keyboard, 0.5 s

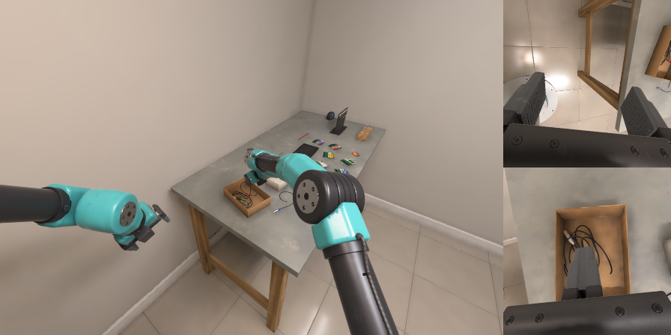R -13 584 760, -49 72 49, 71 0 71, 0. L -290 480 389, -3 88 47, 68 -33 66, 94. Camera 719, 0 56 83, 100 0 0

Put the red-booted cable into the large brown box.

R> a12 f72 s1 k3 l3
